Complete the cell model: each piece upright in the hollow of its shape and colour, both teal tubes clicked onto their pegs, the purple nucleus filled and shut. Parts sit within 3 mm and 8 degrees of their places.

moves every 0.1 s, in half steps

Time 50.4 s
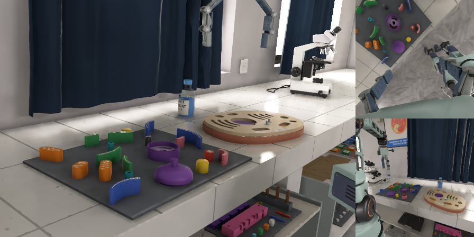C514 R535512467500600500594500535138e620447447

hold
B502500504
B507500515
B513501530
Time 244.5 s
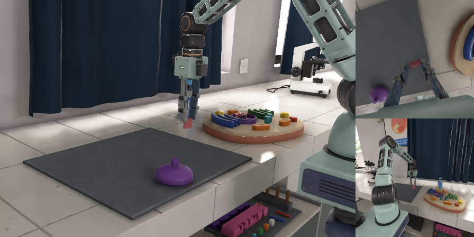C514 R514569541500600500565500576037e564461479

R583460575500512500500e530486523
R588474578500512500500
R588486578500512498500
R590494582500514498500
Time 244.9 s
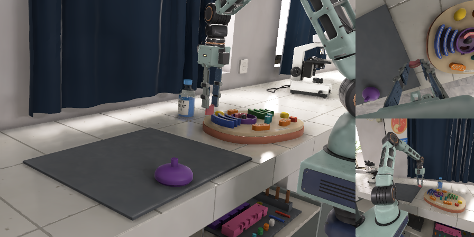C514 R533562557499600500571501570037e570459486

R590498582500514498500
R590502580500512500500
R590508580502512500500e501514546
R588514578502512500500
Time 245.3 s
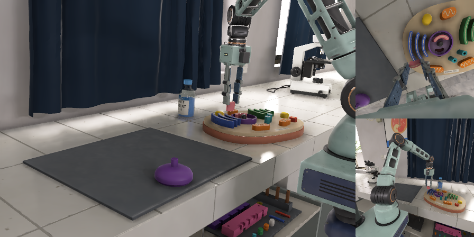C514 R552563575499600499578501563037e572461496

R583520575502512498500
R572528564502510498500
R555534548500508500500
R533538530500506500500
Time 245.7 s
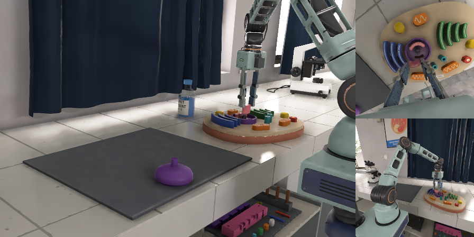C514 R568569589499600499582501557037e572466508

R516536516
R507526507
R504516500
R500506500
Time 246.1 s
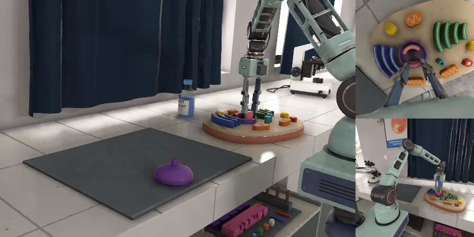C514 R571575591499600499583501555037e572469512

R498502500
hold
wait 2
R500502500
R500506500
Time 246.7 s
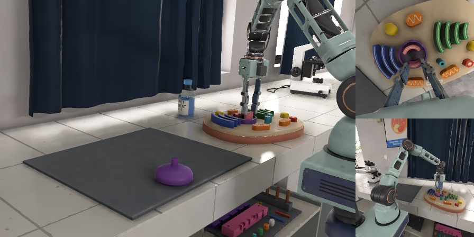C514 R570575591499600500583501555037e572469512

R500508500
R500508500
R500508500
R500510500502502500500
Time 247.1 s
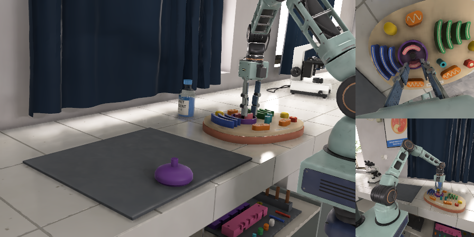C514 R570577591499600499583501556037e571469512

R500512500
R500510500500500500500
R500508500
hold
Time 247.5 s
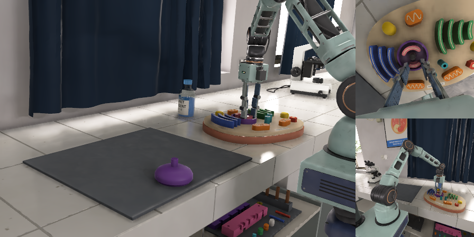C514 R570579591499600500583501555037e571470513

hold
hold
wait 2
R500500500500500500510
R500500500500500500509
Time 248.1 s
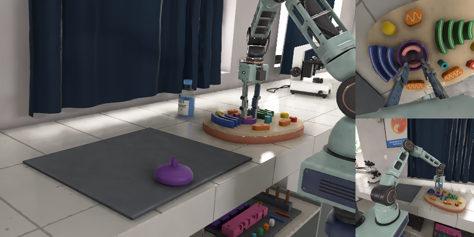C514 R570579591499600500584501555039e571470513

hold
hold
R500494498
R498482498
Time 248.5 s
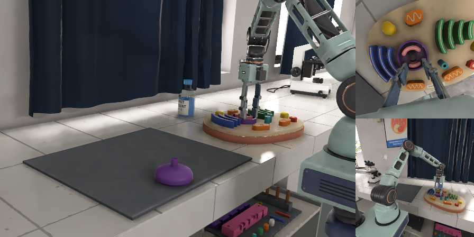C514 R570579591499600500584501555046e571470513

R492472485e498488478
R479464466e498478462
R466464442e502468444
R456470421500502500500
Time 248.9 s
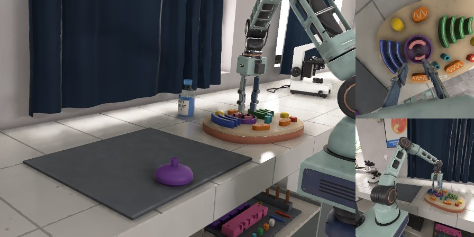C514 R566572584499600500583501555046e571465504

R448480406500502500484
R442486397
R441490395498502498500
R439494391
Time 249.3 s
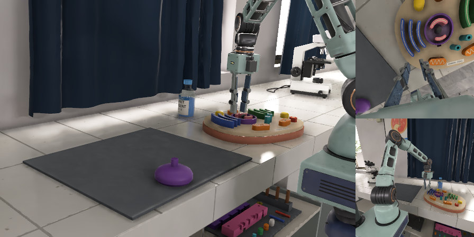C514 R554568562500600500584500554030e575457488

R437498391498502500500
R439500391e522482444
R441500393498502500500e521486450
R439500391e523488456
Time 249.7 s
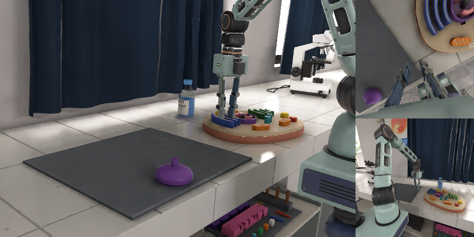C514 R541568538500600500585500553030e581452475

R439500391498502502500e520490462
R439500393
R439500393498502500500
R439500391
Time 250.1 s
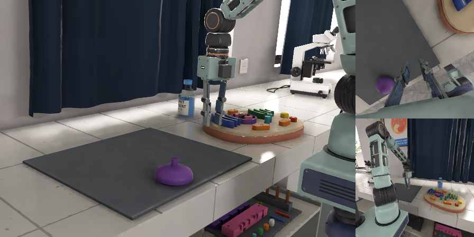C514 R528568515500600500586500552030e584451467

R439502391
R439504391498502502500
R441506391
R441508393
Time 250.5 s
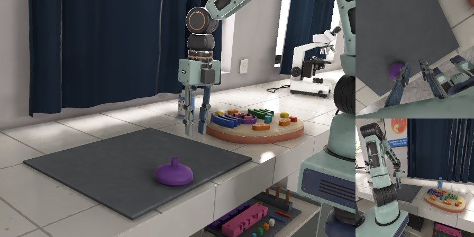C514 R515569491500600500586500551030e581452460

R446512402e470516457
R454516419498502500500
R466520438
R478522459
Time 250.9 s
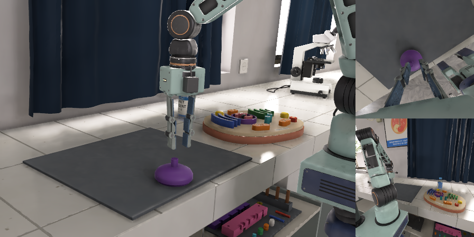C514 R505572473501600500587499550030e575456452

R488520479
R495516491500500502500
R498512498
hold
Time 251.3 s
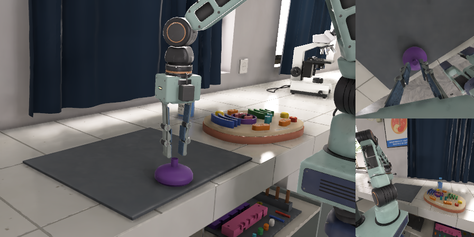C514 R503576470501600500587500550030e572457450

hold
hold
R500510500
R500522500
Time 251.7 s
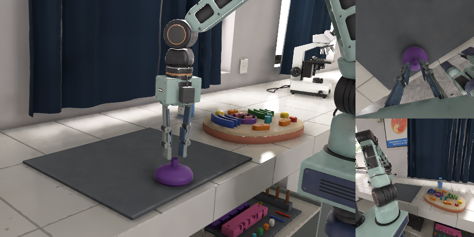C514 R503577470500600499587500550030e572458450

R500528500
R502526500
R500518500
R500510500500500500481
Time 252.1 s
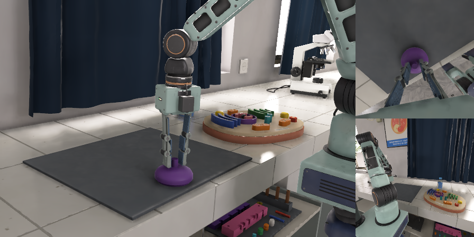C514 R503582470500600500587500550030e569459449

hold
hold
hold
hold
